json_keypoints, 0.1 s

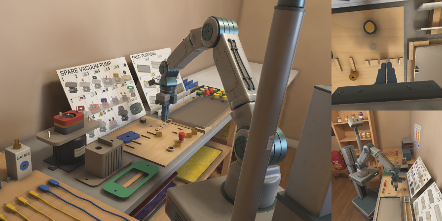R 629 2 51, 0 0 -100, 56 -83 0, 3. Base. Camera -482 594 563, 82 -44 -35, -44 -89 9
{"arm": {"points": [629.2, 1.2, 171.4, 623.0, 11.1, 51.4, 635.8, -7.9, 51.4]}, "base": [0.0, 0.0, 0.000]}

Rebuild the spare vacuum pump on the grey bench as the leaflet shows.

{"arm": {"points": [614.8, 39.1, 198.6, 609.0, 48.1, 78.6, 620.5, 31.1, 78.6]}, "base": [0.1, 0.0, 0.000]}
